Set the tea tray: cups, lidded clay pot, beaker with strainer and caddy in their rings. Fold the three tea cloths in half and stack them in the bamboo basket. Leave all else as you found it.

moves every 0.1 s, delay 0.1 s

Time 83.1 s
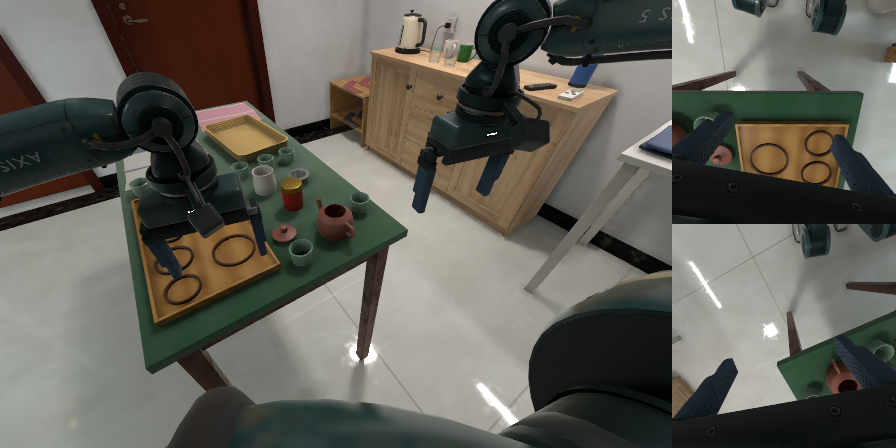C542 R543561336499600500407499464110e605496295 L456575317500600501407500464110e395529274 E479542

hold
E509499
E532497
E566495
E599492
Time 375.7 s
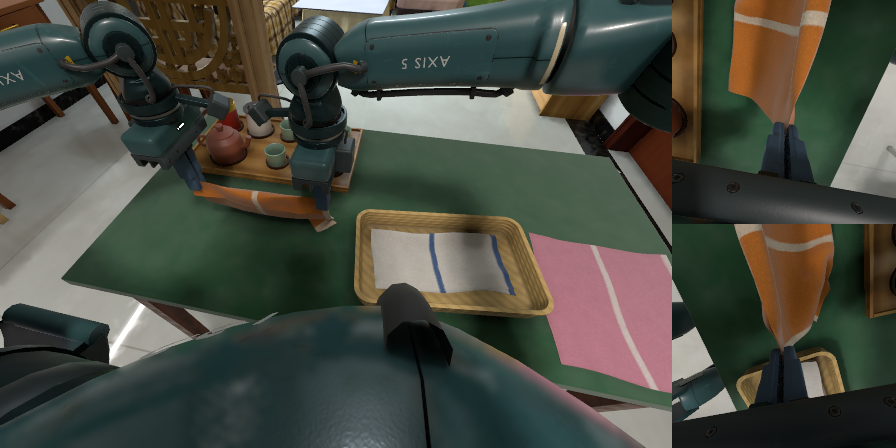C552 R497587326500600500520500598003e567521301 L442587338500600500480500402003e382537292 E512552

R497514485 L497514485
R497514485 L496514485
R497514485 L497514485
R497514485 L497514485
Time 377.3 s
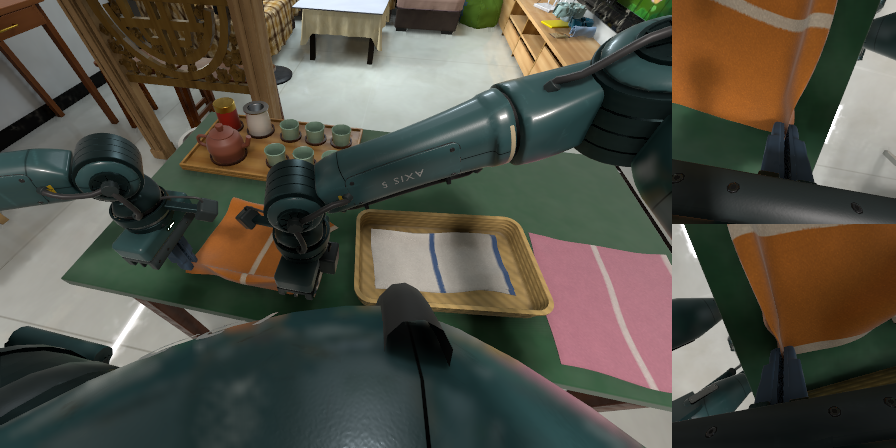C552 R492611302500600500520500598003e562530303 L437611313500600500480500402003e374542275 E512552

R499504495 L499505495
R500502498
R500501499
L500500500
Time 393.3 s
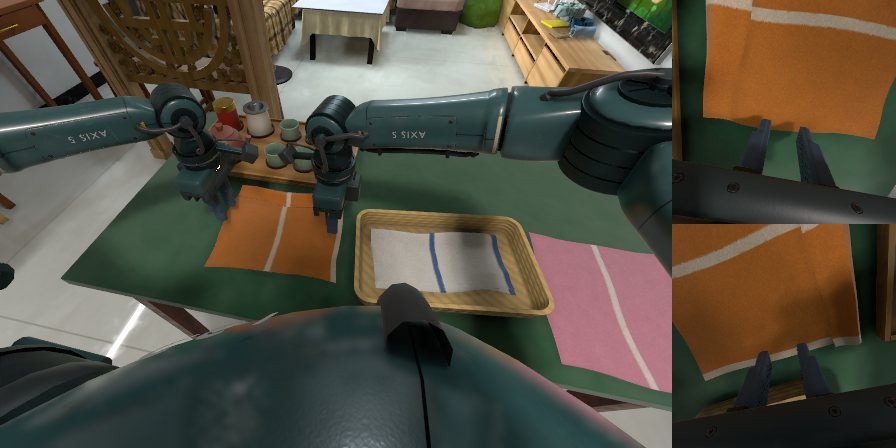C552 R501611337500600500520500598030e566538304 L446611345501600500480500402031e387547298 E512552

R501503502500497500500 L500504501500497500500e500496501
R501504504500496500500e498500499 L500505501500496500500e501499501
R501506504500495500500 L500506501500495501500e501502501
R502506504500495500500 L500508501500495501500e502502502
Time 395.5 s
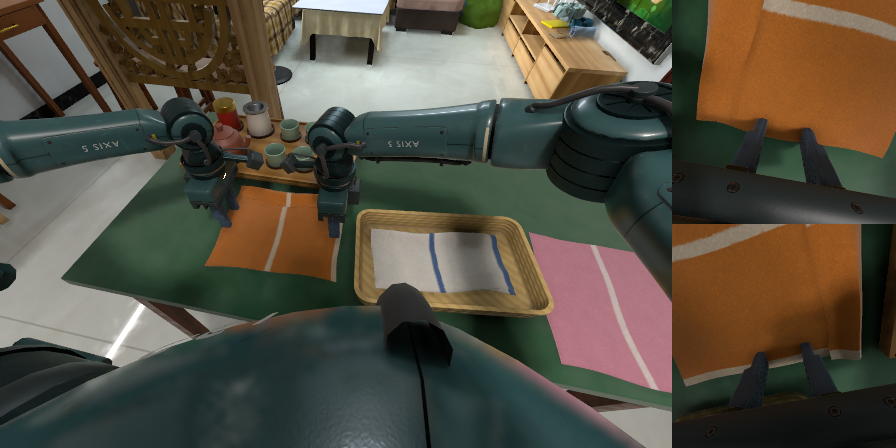C552 R502616339500600500512500599035e565541304 L446616346500600500489500401035e388548300 E512552

R500501501500500500497 L500502499499500500497
hold
L500502500499500500497
hold
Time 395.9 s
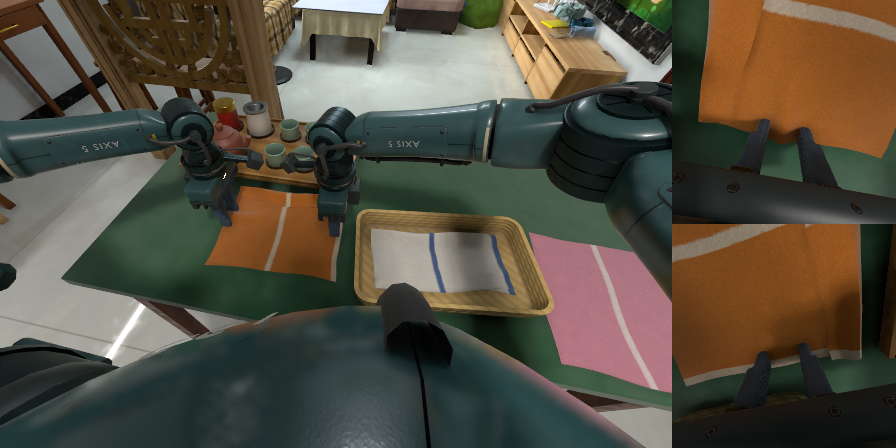C552 R502616339500600500512500599032e565541304 L446616346500600500489500401030e388548300 E512552

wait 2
R500501500500500500514
hold
L500502499500500500503
hold
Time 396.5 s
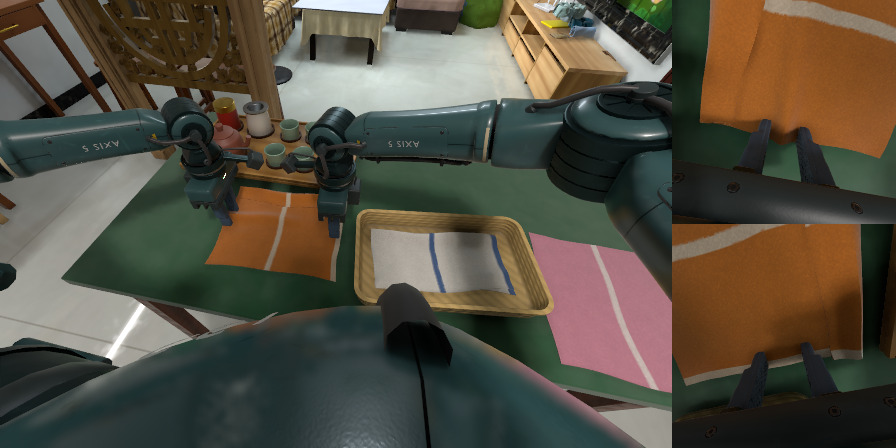C552 R502616339500600500512500599042e565541304 L446616346500600500489500401030e388548300 E512552

hold
L500502500499500500497
R500502501
hold
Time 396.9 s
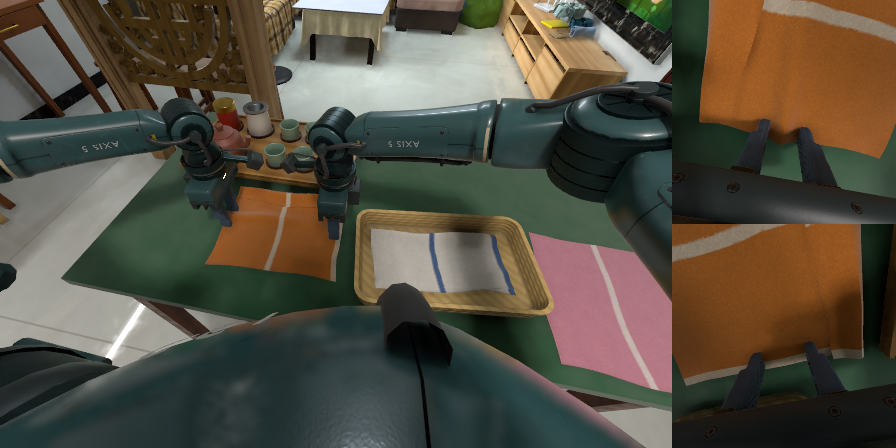C552 R502616339500600500512500599046e565541304 L446616346500600500490500401030e388548300 E512552

hold
hold
R500503500500500500497
L500502499500501500503
R500502500500500500497
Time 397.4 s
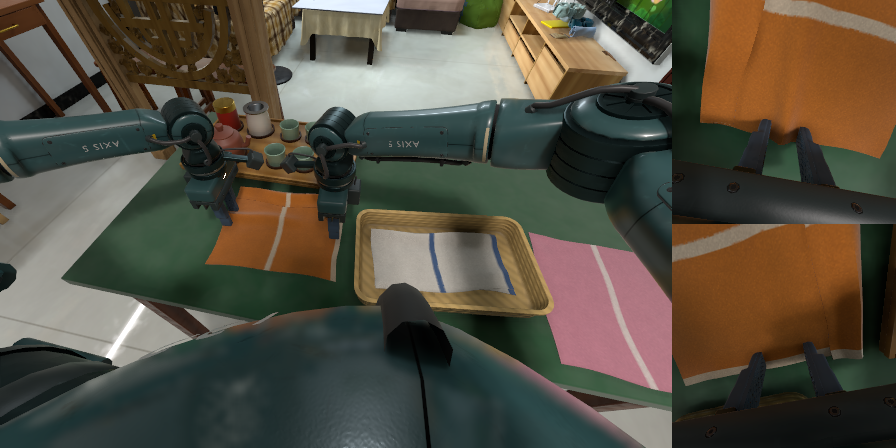C552 R502616339500600500512500599043e565541304 L446616346500600500489500401031e388548300 E512552

L500502500499500500497
R501503501500500500497
hold
R501502500500500500497
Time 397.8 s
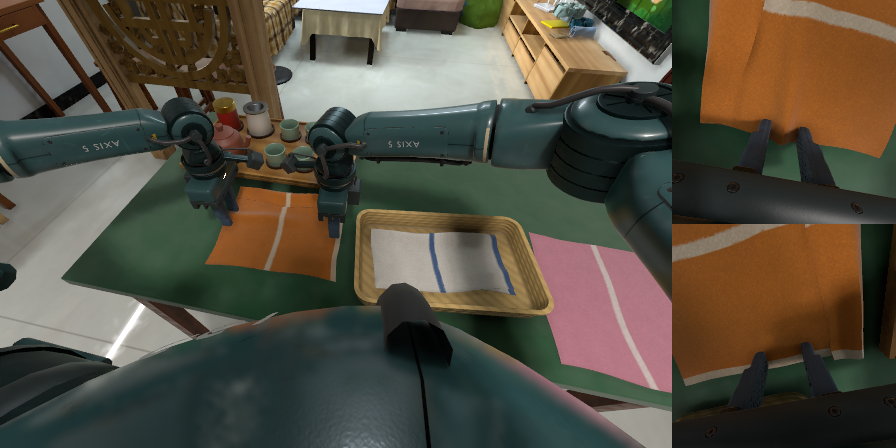C552 R502616339500600500512500599038e565541304 L446616346500600500489500401030e388548300 E512552

hold
R500503500500500500497
L500502499500500500500
R500502501500500500497 L500502499500500500503
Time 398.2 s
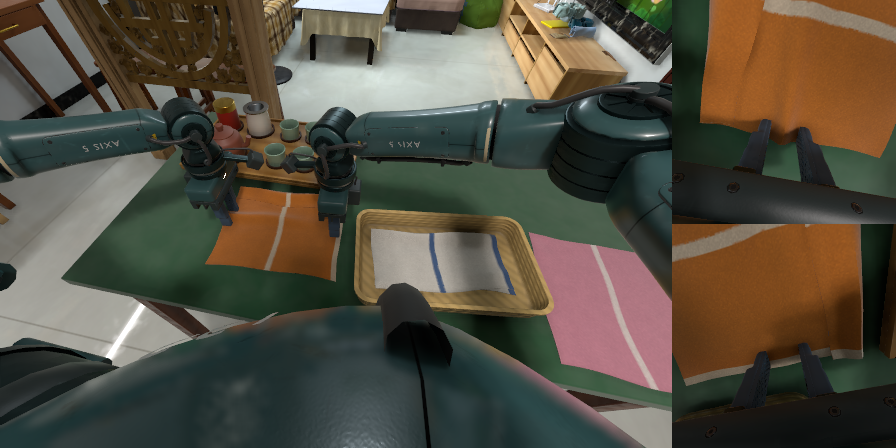C552 R502616339500600500512500599033e565541304 L446616346500600500489500401030e388548300 E512552

hold
hold
L500502500499500500497
hold
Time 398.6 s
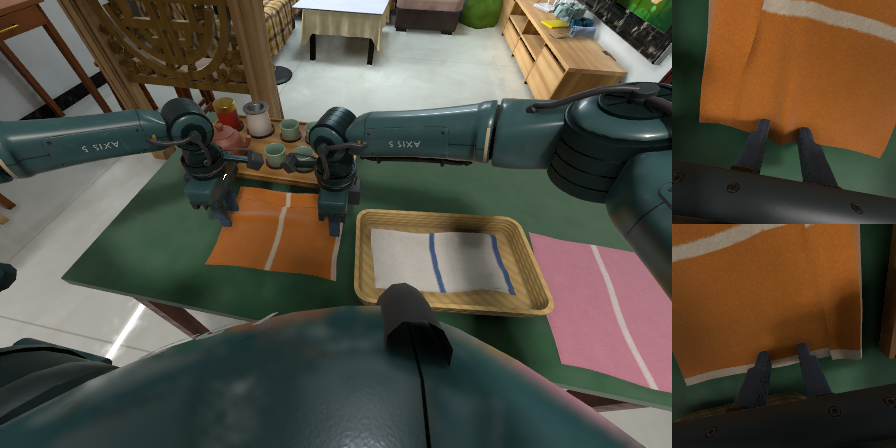C552 R502616339500600500512500599030e565541304 L446616346500600500489500401033e388548300 E512552

hold
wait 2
R500502500500500500515
R500501500 L500502499500500500503
R500499500
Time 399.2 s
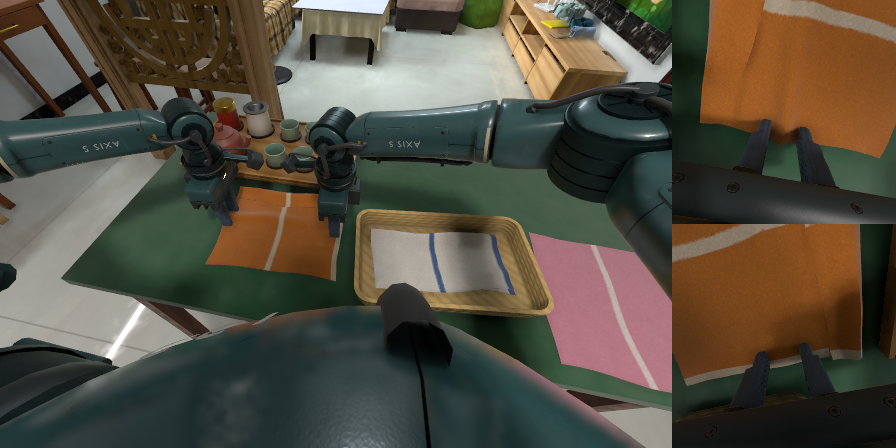C552 R502616339500600500512500599044e565541304 L446616346499600500489500401032e388548300 E512552

R500497500
R500495501
R500494501 L500502500499500500497
R500496500
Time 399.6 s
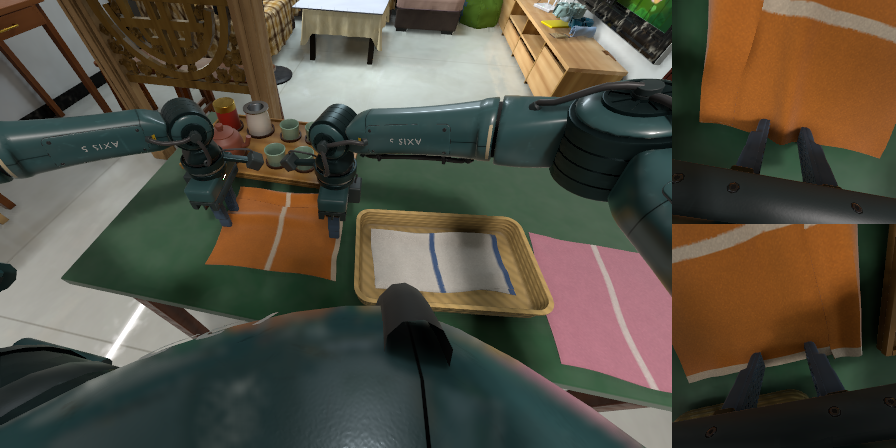C552 R502614339500600500512500599045e565540304 L446616346500600500489500401030e388548300 E512552

R500498500
hold
hold
hold
L500502499500500500503
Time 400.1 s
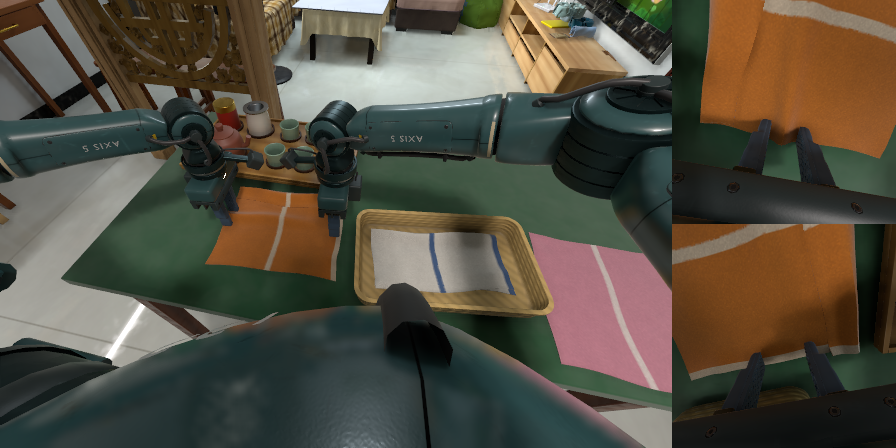C552 R502614339500600500512500599045e565540304 L446616346500600500489500401030e388548300 E512552

R500500500
hold
hold
L500502500499501500497
hold
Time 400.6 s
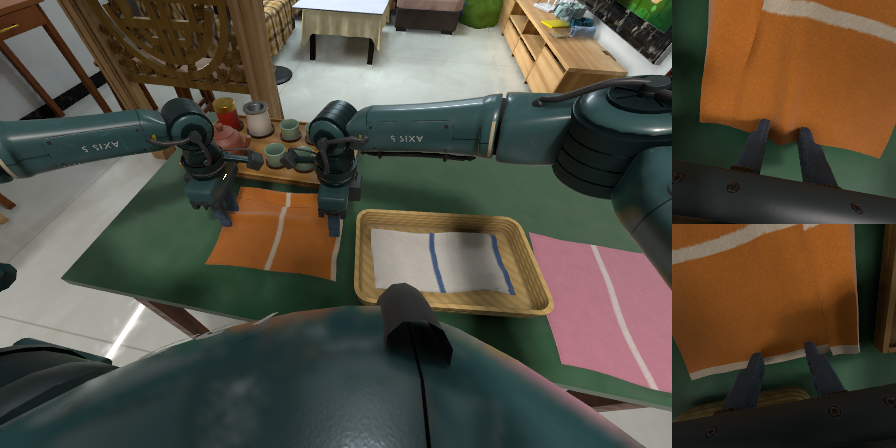C552 R502614339500600500512500599045e565540304 L446616346499600500489500401032e388548300 E512552

L500502500500500500497
hold
L500502499499500500497
hold
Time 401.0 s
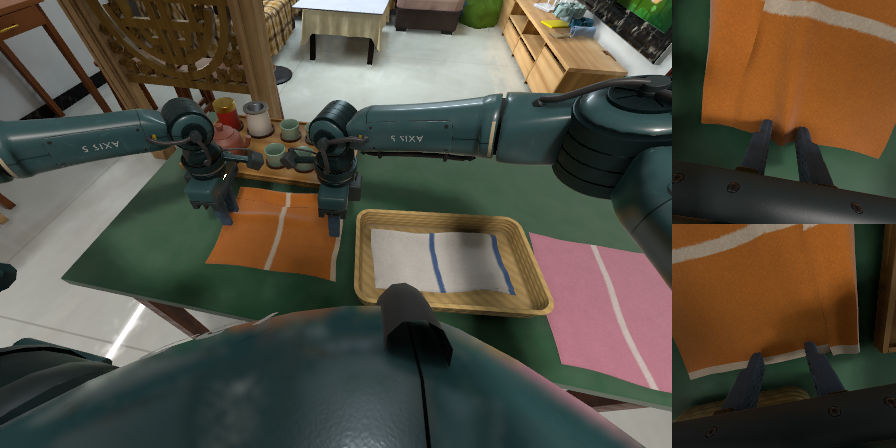C552 R502614339500600500512500599045e566540304 L446616346499600501489501401025e388548300 E512552

L500502499499500500497
L500502499500500500500
L500502499500500500497
hold
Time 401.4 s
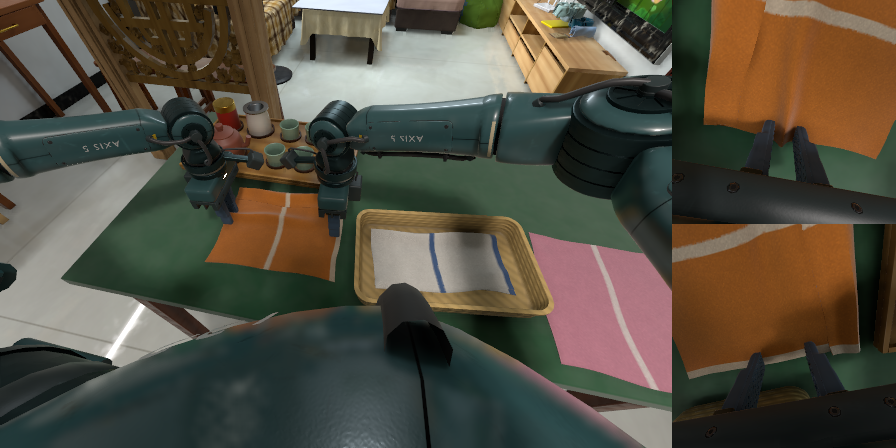C552 R502614339500600500512500599045e565540304 L446616346499600501489500401020e388548300 E512552

L499502499499500500497
hold
L500502499500500500497
hold
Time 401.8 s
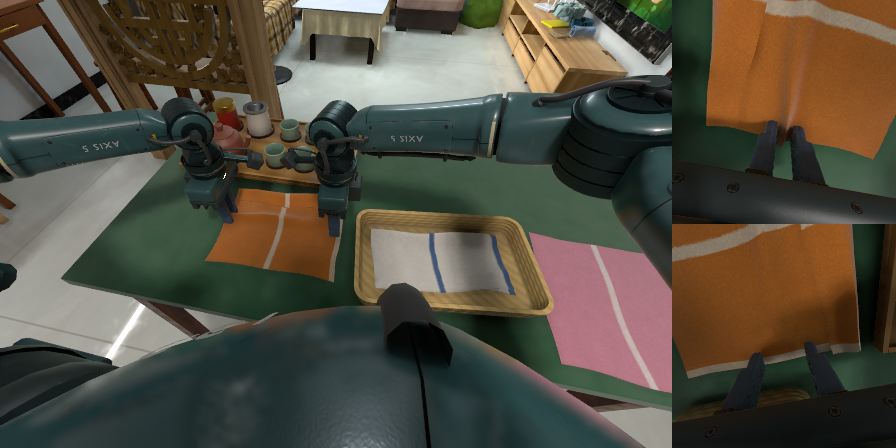C552 R502614339500600500512500599045e565540304 L446616346500600500489500401014e388548300 E512552

L500502499499500500497
hold
L500502500500500500497
L499502500500500500500
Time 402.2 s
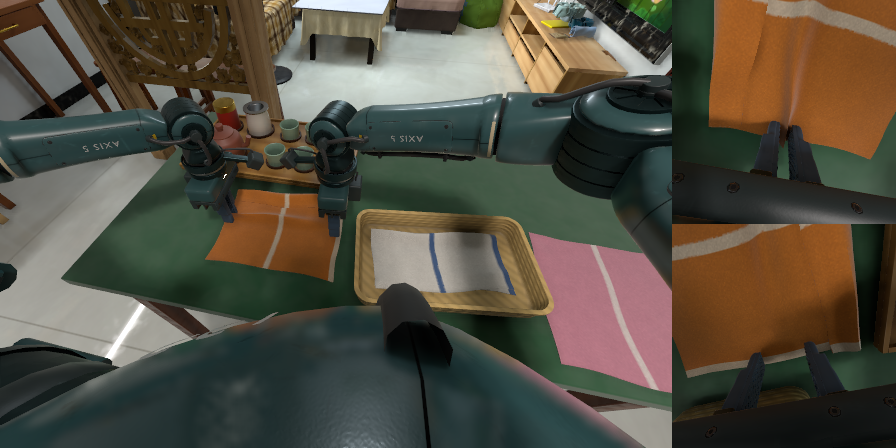C552 R502614339500600500512500599045e565540304 L446616346500600500489500401008e388548300 E512552

L499502499499500500497
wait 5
L500500499
L500499499
L501495500
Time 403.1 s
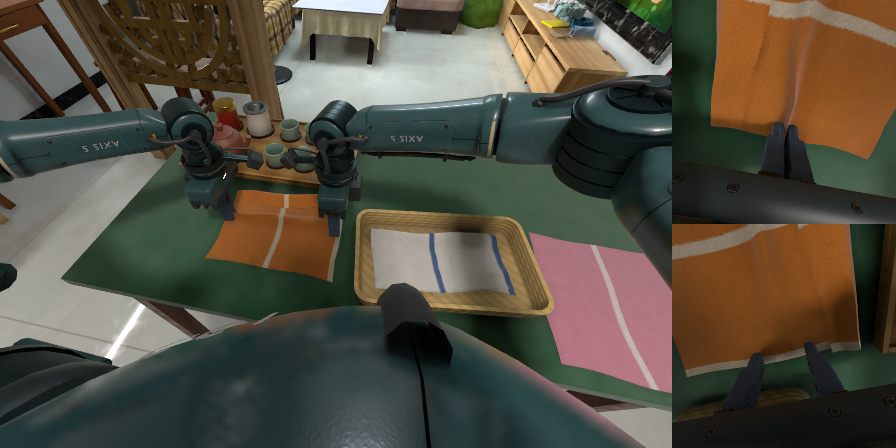C552 R502614339500600500512500599045e565540304 L446616346500600500489500401003e388548300 E512552

L501492500
L501489500
L501488500
L501488500
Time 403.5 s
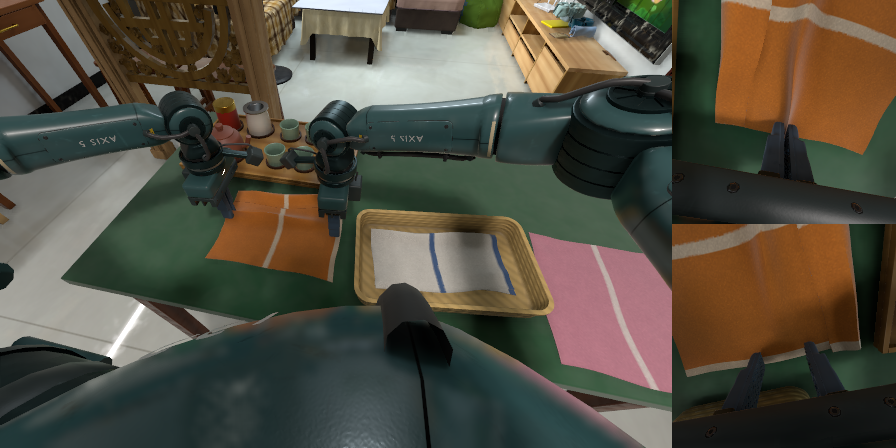C552 R502614339500600500512500599045e566539304 L446613346500600500489499401003e388547300 E512552

L501490500
L501493500
L500496500
hold
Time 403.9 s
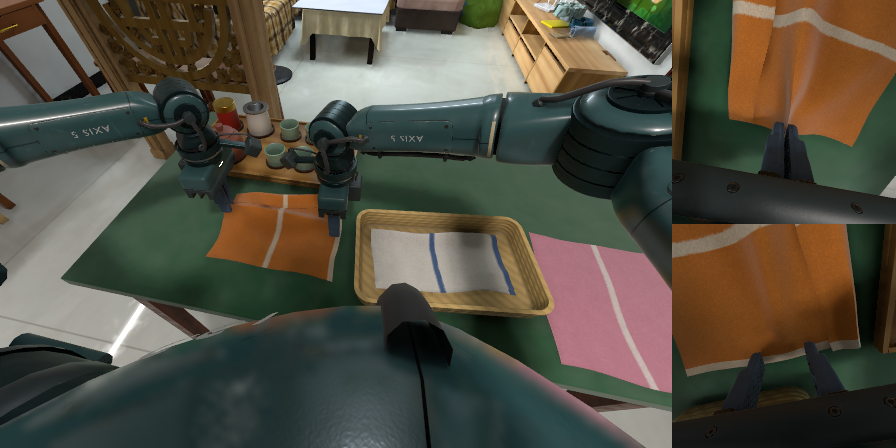C552 R502614339500600500512500599045e566539304 L446609346500600500489500401003e388546300 E512552

hold
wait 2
R500501500
R500502500
R499503500
